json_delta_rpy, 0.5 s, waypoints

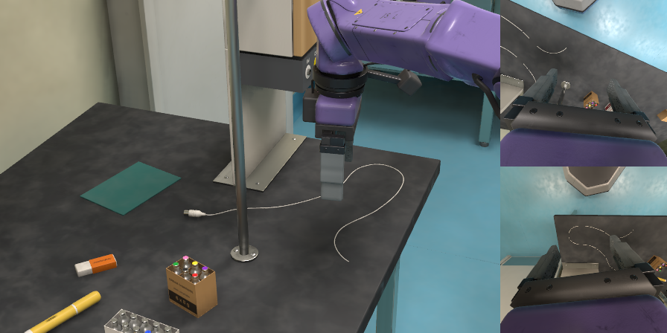R 331 -137 262, 0 0 -100, 0 100 0, 94. L 438 148 200, 1 0 -100, 0 100 0, 94. Camera 315 1104 764, 22 -84 -50, -97 -23 -4

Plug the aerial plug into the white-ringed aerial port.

{"right": {"position": {"x": -39.3, "y": -64.7, "z": 0.0}}, "left": {"position": {"x": 57.5, "y": -67.7, "z": -50.4}, "rotation": {"roll": 0.3, "pitch": -14.6, "yaw": 0.6}, "grip": 0.57}}
